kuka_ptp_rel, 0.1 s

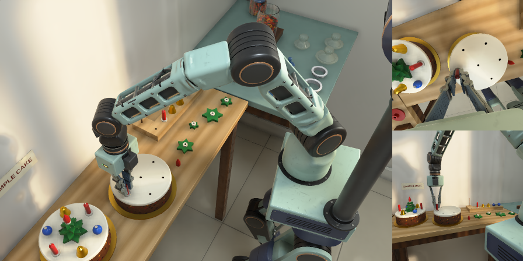R joints -40 32 -21 98 14 52 27, 493 211 108, 0 1 -100, -23 -97 -1, 12. Torso joints 390. Camera 130 708 1018, 20 -63 -75, -95 -31 1

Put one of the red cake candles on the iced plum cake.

GRIP(24.3)
